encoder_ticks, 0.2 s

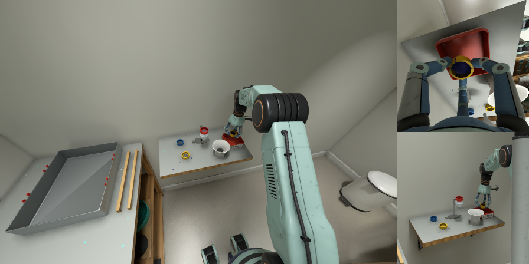R joints 20 41 68 4 62 -151, 563 -205 74, -1 1 -100, -64 76 1, 41, tips 0 -32 146, 22 13 146, -24 14 146. Torso joints 225. Camera 54 186 658, 69 -22 -69, -30 -95 0
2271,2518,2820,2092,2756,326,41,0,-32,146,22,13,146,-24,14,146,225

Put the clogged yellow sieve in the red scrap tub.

2271,2518,2821,2092,2755,326,26,0,-19,142,7,4,139,-7,4,139,225
